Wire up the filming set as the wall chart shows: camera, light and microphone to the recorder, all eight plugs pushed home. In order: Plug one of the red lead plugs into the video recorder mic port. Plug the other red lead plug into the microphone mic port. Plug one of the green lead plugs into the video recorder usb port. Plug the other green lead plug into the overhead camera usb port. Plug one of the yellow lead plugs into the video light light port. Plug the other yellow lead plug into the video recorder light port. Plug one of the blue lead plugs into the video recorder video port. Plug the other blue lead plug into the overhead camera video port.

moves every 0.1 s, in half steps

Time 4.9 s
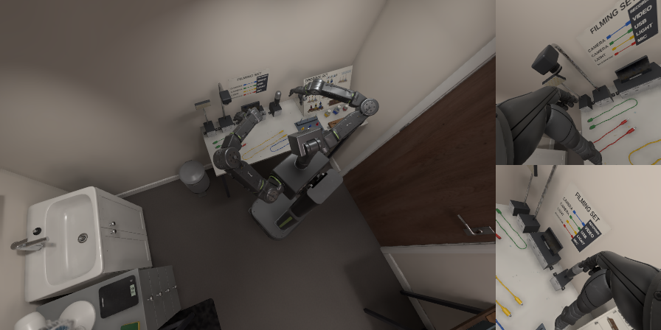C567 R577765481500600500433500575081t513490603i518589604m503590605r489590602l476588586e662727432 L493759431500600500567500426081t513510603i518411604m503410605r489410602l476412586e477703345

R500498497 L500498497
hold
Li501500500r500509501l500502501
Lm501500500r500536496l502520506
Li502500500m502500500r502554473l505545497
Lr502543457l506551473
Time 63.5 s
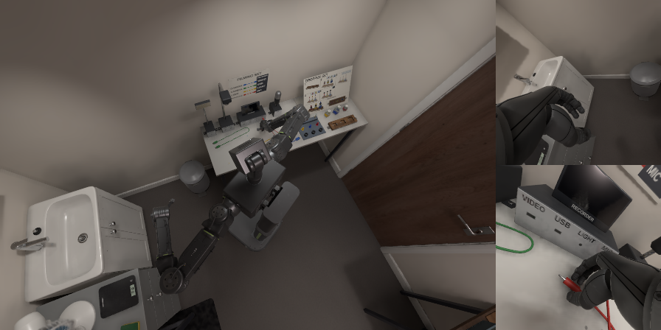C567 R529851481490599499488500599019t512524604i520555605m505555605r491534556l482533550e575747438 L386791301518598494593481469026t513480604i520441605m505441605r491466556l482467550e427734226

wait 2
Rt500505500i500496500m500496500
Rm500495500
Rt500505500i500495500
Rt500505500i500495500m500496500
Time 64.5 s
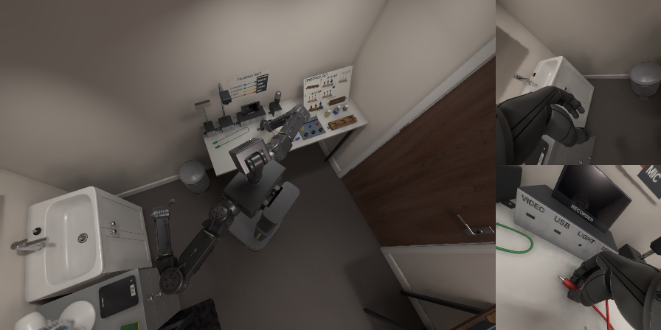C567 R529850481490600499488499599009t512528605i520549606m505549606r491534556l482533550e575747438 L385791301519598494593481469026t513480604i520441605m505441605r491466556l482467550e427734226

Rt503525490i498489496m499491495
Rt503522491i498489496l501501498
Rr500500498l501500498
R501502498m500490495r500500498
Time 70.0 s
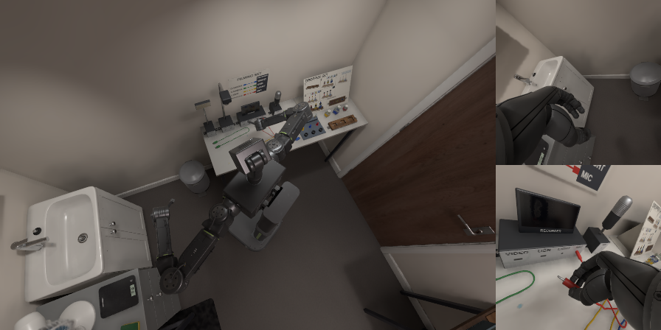C567 R520829469478598503550508586006t512530604i520549605m506549605r492536547l482535543e580740435 L386791301519598494593481469026t513480604i520441605m505441605r491466556l482467550e427734226

R651508546495556503500t504520492m498490495e555482455 Le498500499
R648516540490554499500
R639518535487550497500
R627518533484546497500
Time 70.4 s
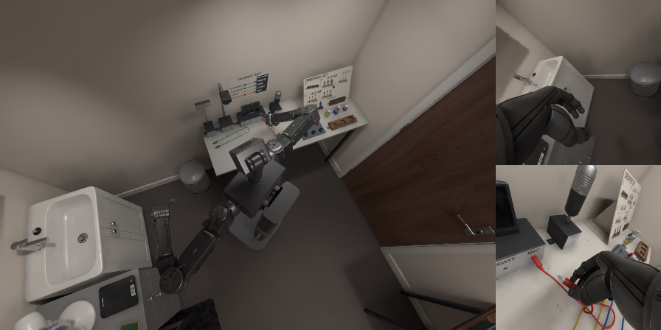C567 R544830477478597506574513566006t513530604i520549605m504549604r492536547l482535543e588738429 L386791301519598494593480469026t513480604i520441605m505441605r491466556l482467550e427734226

R617516530481540494500
R603514528480536493500
R590512525480530493500
R577510521481526494500
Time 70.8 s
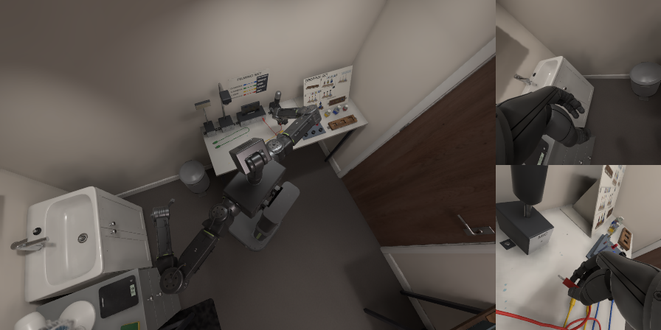C567 R564833482482598499588517544006t513530604i520549605m504548604r492536547l482535543e588737428 L386791301518598494593481469026t513480604i520441605m505441605r491466556l482467550e427734226

R564508518484522497500
R543506511490514496500t502521492m501492496
hold
hold
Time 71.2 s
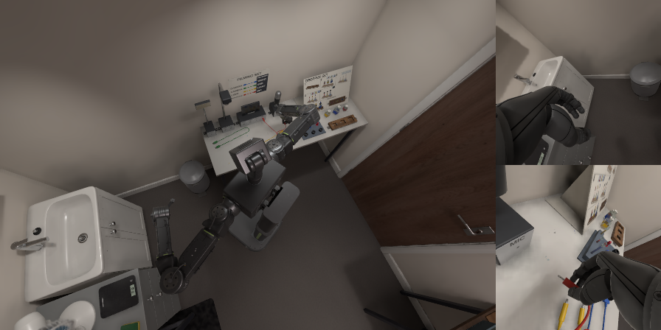C567 R572835485483598494592518534006t513530604i520549605m505549605r492536547l482535543e587738430 L386790301518598494593481469026t513480604i520441605m505441605r491466556l482467550e427734226

R504498498
hold
Rm499490495
R498504509503502500500
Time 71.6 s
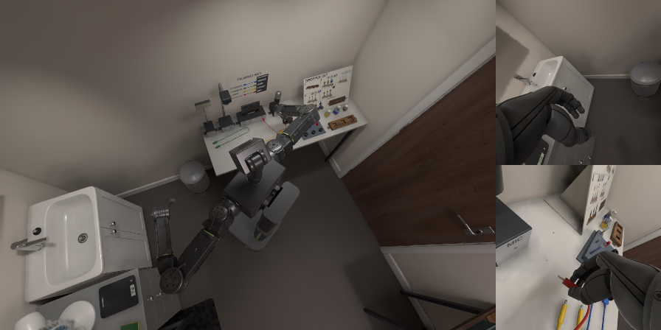C567 R572835485484598494593517534006t513530605i520549605m505549605r492536547l482535543e587738430 L386791301518598494593481469026t513480604i520441605m505441605r491466556l482467550e427734226

R491516529507502504500
R484526549512504505500
R479532564515504505500
R476530567515504505500
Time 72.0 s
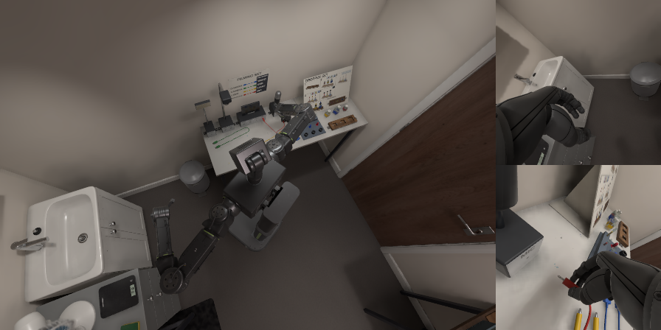C567 R570839493481598500593518533006t513530605i520549605m505549605r492536547l482535543e582740434 L386790301518598494593481469026t513480604i520441605m505441605r491466556l482467550e427734226

R478524565511504502500
R480518557
R483512547504502501500
R487508534
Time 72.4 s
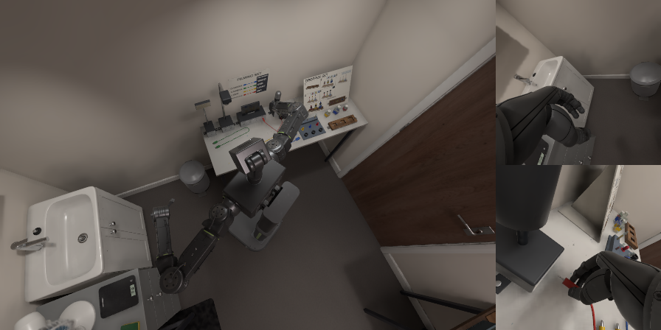C567 R567842501480598503593518532006t513530605i520549605m505549605r492536547l482535543e573745439 L386791302518598494593481469026t513480604i520441605m505441605r491466556l482467550e427734226

hold
R498500509t501520491m499491495
hold
hold
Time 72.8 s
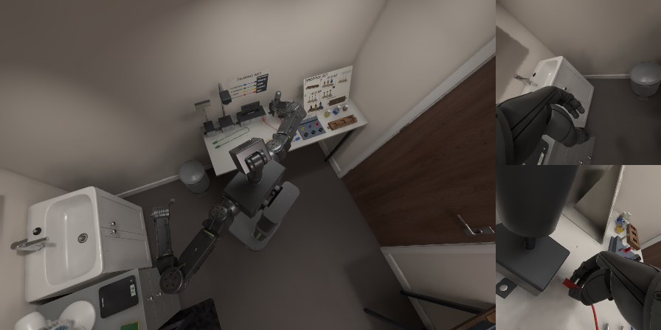C567 R566843504480598504593518532006t512530604i520549605m504549604r492536547l482535543e571746440 L386790301518598494593481469026t513480604i520441605m505441605r491466556l482467550e427734226

hold
hold
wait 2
R500498500504498501500
R499498502507498501500
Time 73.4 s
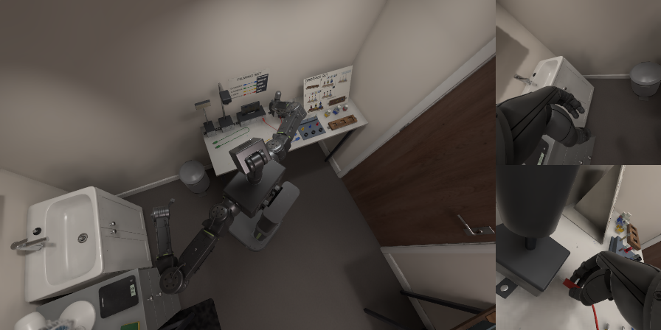C567 R566843504480598505593517533006t512530604i520549605m504549604r492536547l482535543e571746440 L386791301518598494593481469026t513480604i520441605m505441605r491466556l482467550e427734226

R499498504
R499500504504500501500
R498500506
hold
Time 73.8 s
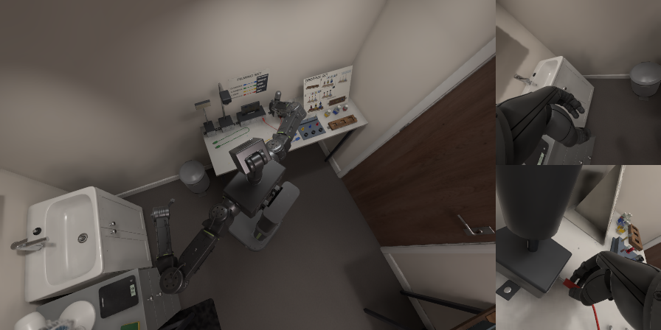C567 R565843505479598507593517533006t512530604i520549605m504549604r492536547l482535543e571746440 L386791301518598494593481469026t513480604i520441605m505441605r491466556l482467550e427734226

R499498504e490496505
R499498504502502501500
R498498506
R498498506
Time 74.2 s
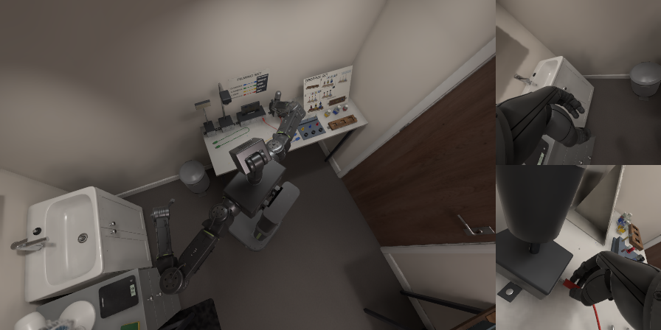C567 R565843506479597508593517533006t511530604i520548605m504549605r492536547l482535543e569746441 L386790301518598494593481469026t513480604i520441605m505441605r491466556l482467550e427734226

hold
hold
hold
Rt505520492
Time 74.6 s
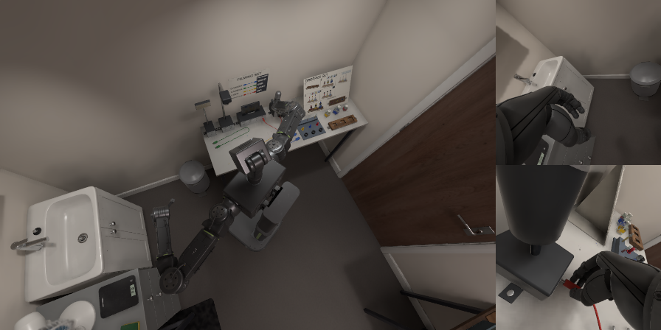C567 R565843506479597508593517532006t510530604i520548605m504550605r492536547l482535543e569746441 L386791301518598494593481469026t513480604i520441605m505441605r491466556l482467550e427734226

hold
hold
hold
R499500502
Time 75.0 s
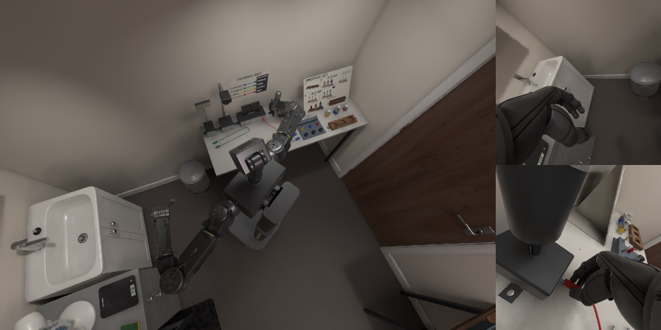C567 R565843506479597508593517532006t511530604i520548605m504550605r492536547l482535543e569746441 L386791301518598494593481469026t513480604i520441605m505441605r491466556l482467550e427734226

R497500503
R498502506
R496502507
R496500507
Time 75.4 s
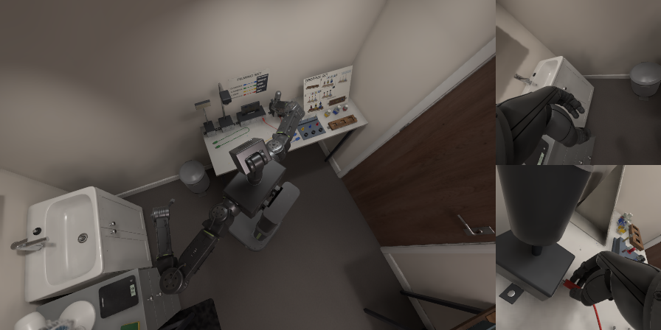C567 R565843507479597508593517532006t510530604i520548605m504550605r492536547l482535543e568746441 L386790301518598494593481469026t513480604i520441605m505441605r491466556l482467550e427734226

R496500507
R496500507
Rt506520492i498489495m500489495
hold
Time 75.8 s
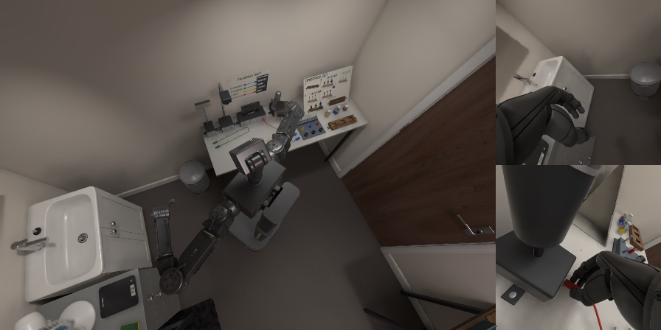C567 R565843507479598508593517532006t510530604i520548605m504549605r492536547l482535543e568747442 L386791301518598494593481469026t513480604i520441605m505441605r491466556l482467550e427734226

R497500503
hold
hold
hold
R497500500t503511497i498495499m500495498
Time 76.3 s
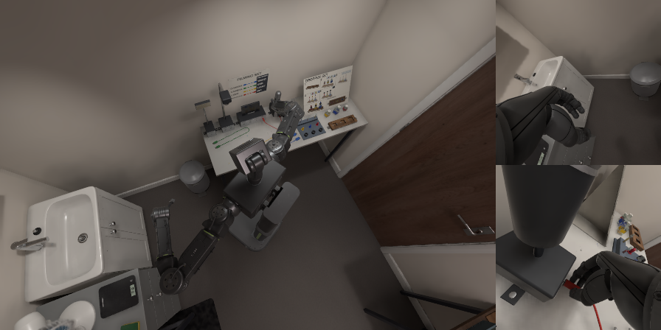C567 R565843507479598508593517532006t510530604i521547605m504549605r492536547l482535543e568747442 L386790301518598494593481469026t513480604i520441605m505441605r491466556l482467550e427734226

R500500497t499500500i500499500m500499500
Rt500499500i500501500m500501500
Rt500499500i501501500m500502500
R502500494496504499500t500499499i500502499m500503499
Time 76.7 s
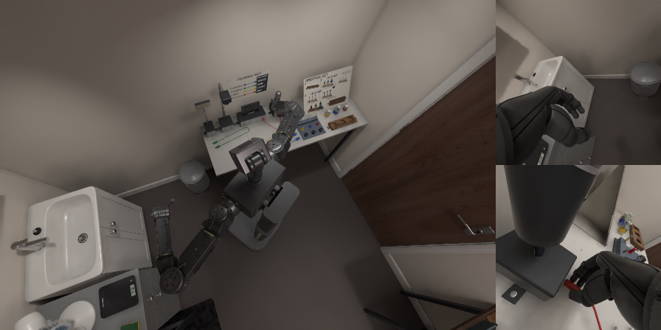C567 R564843507479597508593517532010t510528605i521550605m504551605r492536547l482535543e568746442 L386791301518598494593480469026t513480604i520441605m505441605r491466556l482467550e427734226

R505500488493510499500t501498500i500502500m500503500
R506500484489512498500t501496500i500504500
R506500484489514498500t500497500i500503500
R504500483489514498500
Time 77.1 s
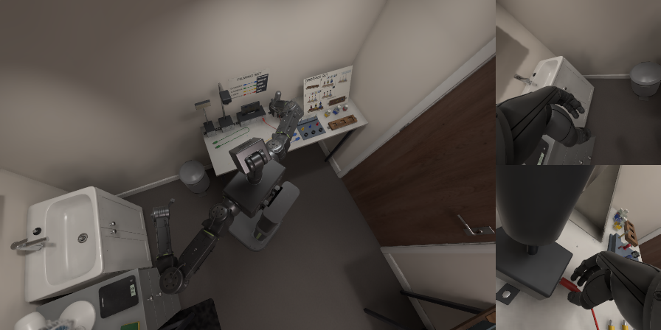C567 R565843506480598504595518526016t511524604i521553605m504553605r492536547l482535543e567747442 L386791301518598494593481469026t513480604i520441605m505441605r491466556l482467550e427734226

R503500484487514497500t501499500i500501500r500500501l500500502
R506500484487514497500m501501500r500498505l500499503
R505500485489514498500t502500500i499501500r500499504l500498505
R505498488491510498500r500497504l500499503
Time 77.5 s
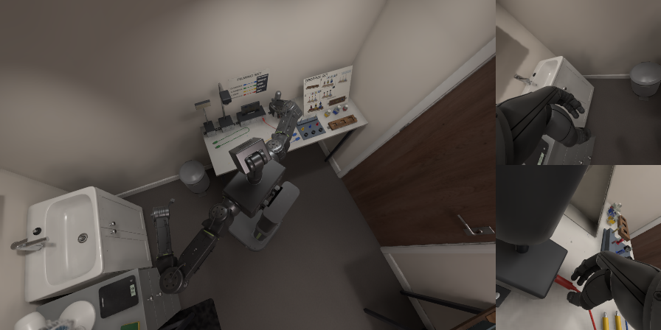C567 R566843503482598499597518516018t512524604i520554605m505554605r492535551l482533547e565748443 L386791301518598494593481469026t513480604i520441605m505441605r491466556l482467550e427734226

Rr500498503
Rl501500501
Rr500501503l501500503
hold
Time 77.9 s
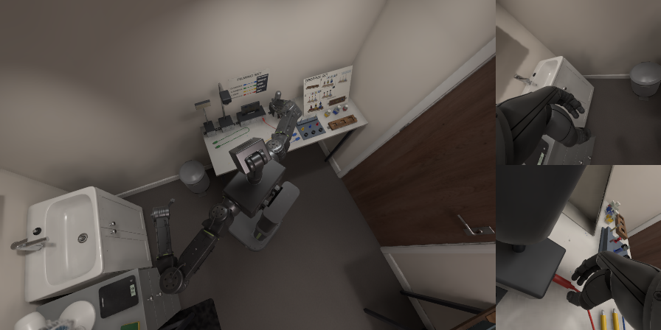C567 R566843502483598497597518515018t512524604i520554605m505554605r492533555l482533549e565748443 L386790301518598494593481469026t513480604i520441605m505441605r491466556l482467550e427734226

Rr500501501
Rt500504500i500497500m500496500
R503500497
Rt500504500i500497500m500495500
Rt500504500i500496500m500495500
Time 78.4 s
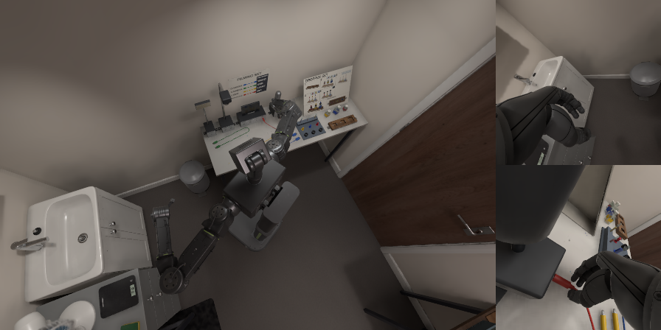C567 R566843502483598497597518515011t513528604i520551605m505550605r492534555l482533550e565748443 L386791301518598494593481469026t513480604i520441605m505441605r491466556l482467550e427734226

Rt500504500m500495500
Rt500504500i500496500m500495500
Ri500496500m500495500
Rt500499500i500496500m500495500
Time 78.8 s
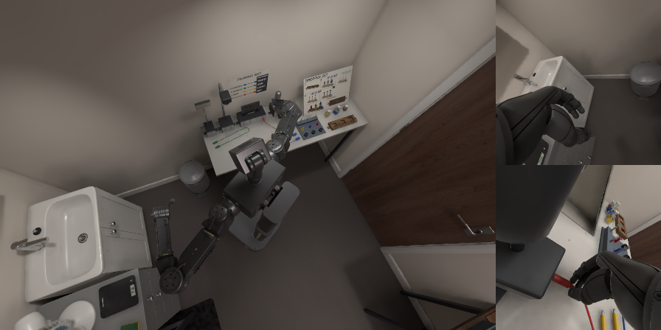C567 R566843502483598497597518515004t513530605i520547605m505546606r492534555l482533550e565748443 L386791301518598494593481469026t513480604i520441605m505441605r491466556l482467550e427734226

R500498500i500496500m500494499
R500498503i500496500m500493499
R499498504i500496500
R498498506i500495499
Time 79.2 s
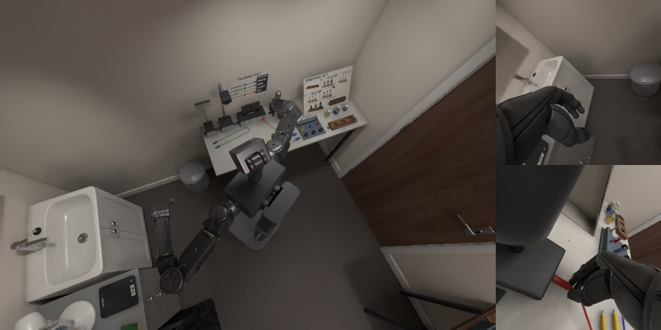C567 R566843502483598497597518515003t512527605i520543605m506542606r492534555l482533550e564748443 L386790301518598494593481469026t513480604i520441605m505441605r491466556l482467550e427734226

R496498507t501505499i500499499
R495498509t501511497i499497499m499495497r500500499l500500499
R494498510t502516496i498495498m499493496r500500497l500500498
R495500512t502517495m499492496
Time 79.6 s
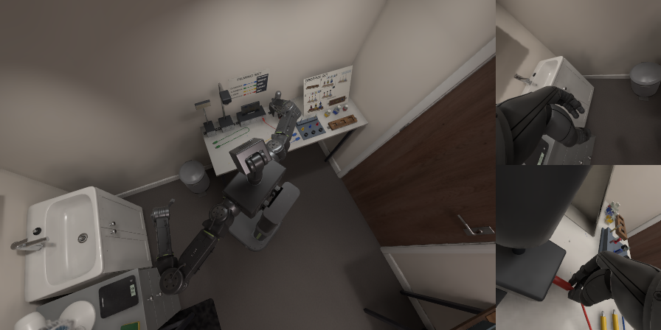C567 R566843503483598497597517515002t511527605i520542606m506540606r492534555l482533550e563749443 L386790301518598494593481469026t513480604i520441605m505441605r491466556l482467550e427734226

R494500513i498494497l501500498
R494500513t502516495r500500498l501500498
R493500515r500500498
R491500516i498493498r500500498l500500498
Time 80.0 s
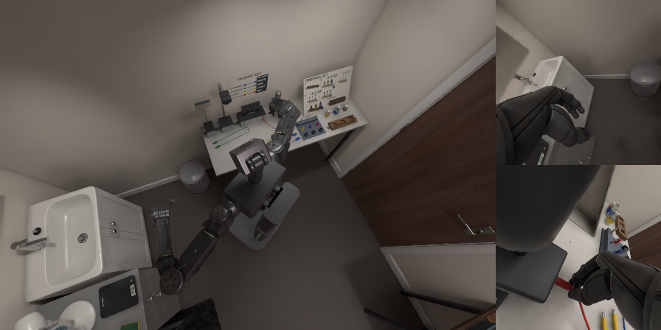C567 R566843504483599497597517515000t512528605i520542605m507540606r492534551l483533547e562750443 L386790301518598494593481469026t513480604i520441605m505441605r491466556l482467550e427734226

hold
Rr500500498l500500498
hold
hold
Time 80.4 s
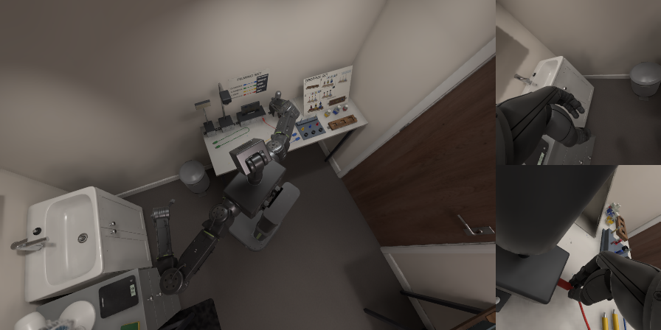C567 R566843504483599497597517515000t512528605i520542606m507540606r492534549l482533545e561750444 L386790301518598494593481469026t513480604i520441605m505441605r491466556l482467550e427734226

Rr499501499l500501499
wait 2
R496500505500496500500t502514496i499495498m498494496
R500500500498492499500t501504498i501506501m499504498r500500502l501499502
Rt501493499i501515500m500516500r500499505l500499503
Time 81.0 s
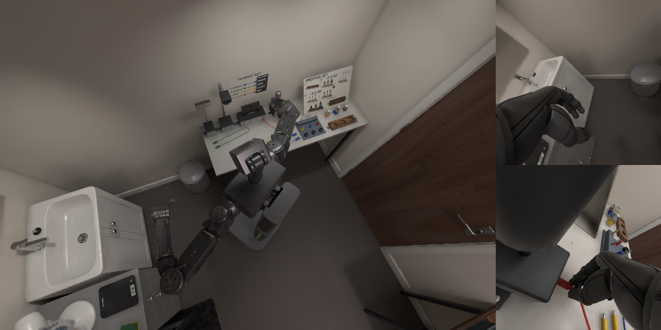C567 R566843504484599496597517517003t511528605i520544606m506543606r492534549l482534545e562750444 L386790301518598494593481469026t513480604i520441605m505441605r491466556l482467550e427734226

R500500500t501489500i501519501m500518500l500499505
Rt501488500i500515499m499517500l500499504
R503496497t500493500i499508499m499508499r500500502
R505490494t500498500r500500502
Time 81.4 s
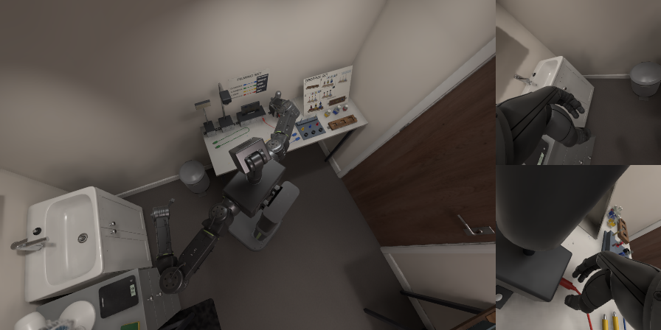C567 R566843505484599495597517518031t513517604i520561606m505561605r492533554l482533549e562749444 L386791302519598494593480469026t513480604i520441605m505441605r491466556l482467550e427734226

R505484494l500500501
R507476492
R507466492
R512454489
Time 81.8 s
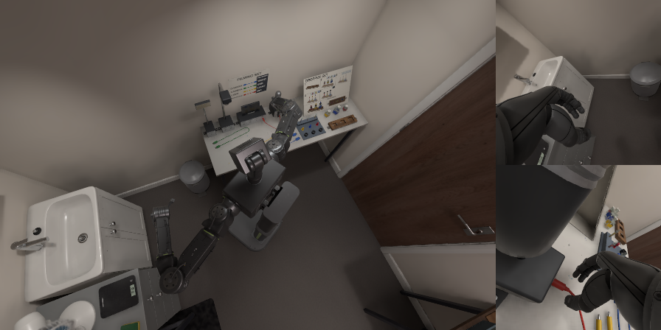C567 R567839504484599495597517518031t513517605i520561605m505561605r492533555l482533550e565747443 L386791302518598494593480469026t513480604i520441605m505441605r491466556l482467550e427734226

R514446483
R521438473
R523438464
R513452458
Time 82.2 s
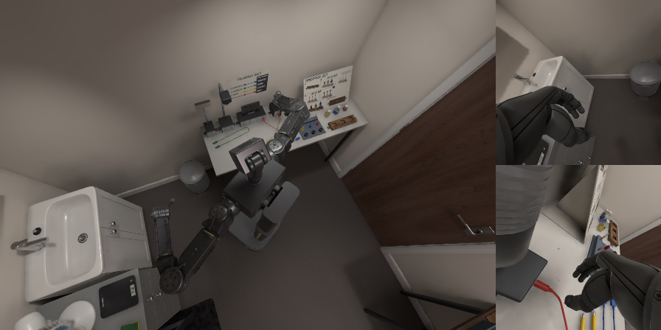C567 R570830500484599496597516518031t513517605i520561605m505561605r492533555l482533550e575742438 L386790301518598494593481469026t513480604i520441605m505441605r491466556l482467550e427734226

R499470452
R489482448
R486488446
R486490449
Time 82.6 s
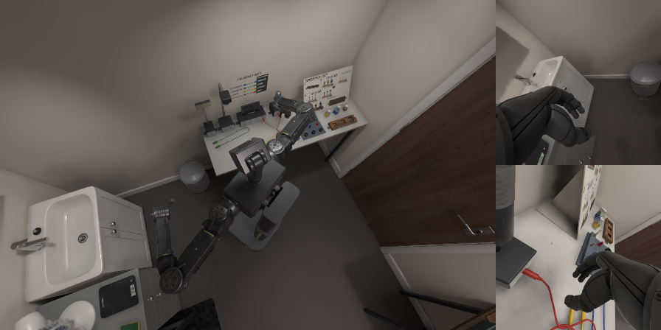C567 R568827492484599496597516518031t513517605i520561605m505561605r492533555l482533550e582739433 L386791301519598494593480469026t513480604i520441605m505441605r491466556l482467550e427734226

R487492454
R491496468
hold
R498498493
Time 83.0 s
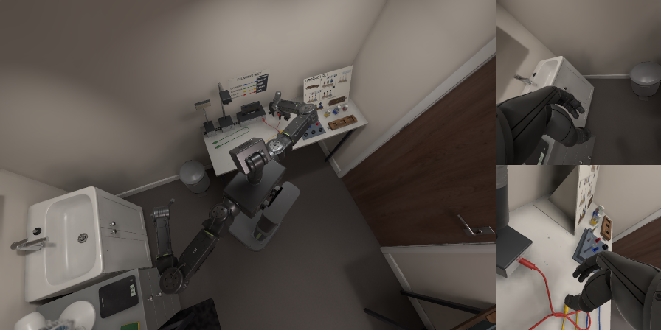C567 R567826487484599496597516518031t513517605i520561605m505561605r492533555l482533550e585738431 L386790301518598494593481469026t513480604i520441605m505441605r491466556l482467550e427734226

hold
hold
hold
B500503504
B502511517
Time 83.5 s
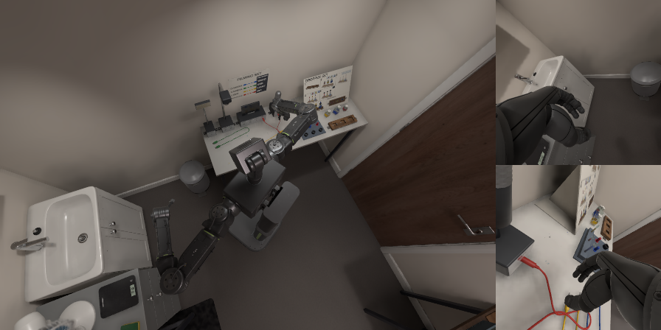C567 R565827487484599495597517519031t513517605i520561605m505561605r492533555l482533550e585738431 L386790300518598494593481470026t513480604i520441605m505441605r491466556l482467550e427734226

B503521534
B504531549
B504538559
R497494492 B504541564
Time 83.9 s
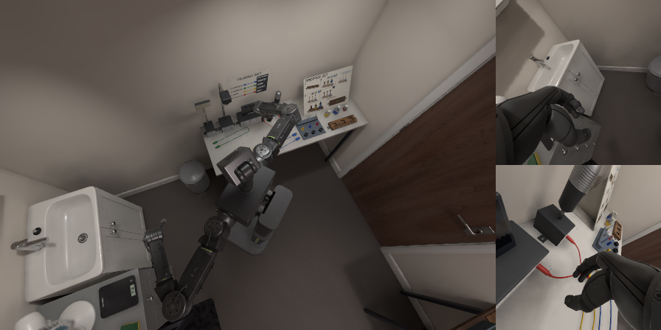C567 R534826483485599493593517531031t513517605i520561605m505561605r492533555l482533550e561738430 L381791274519598496596480482026t513480604i520441605m505441605r491466556l482467550e432734205

B504539562
B504535555
B504527543
B502517527
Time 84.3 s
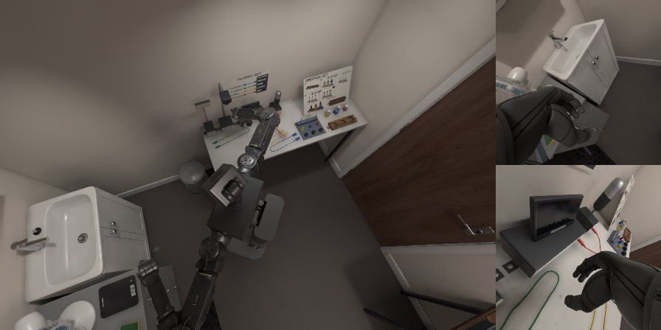C567 R496826472486599491587516546031t513517605i520561605m505561605r492533555l482533550e531738425 L379791240520598500598480498026t513480604i520441605m505441605r491466556l482467550e442734182

hold
hold
hold
hold
